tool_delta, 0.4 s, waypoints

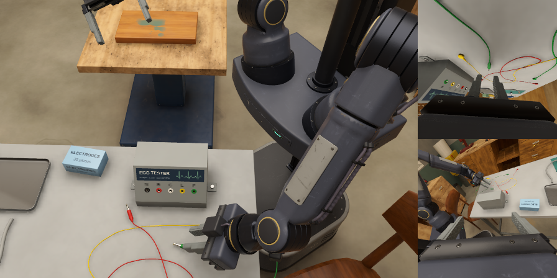R -191 494 699, 37 52 -77, -91 35 -21, 110. L -30 709 292, -67 71 22, -32 -1 -95, 26. Camera 761, 0 79 61, 100 0 0

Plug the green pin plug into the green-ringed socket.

R500500500 L511501507496500496500
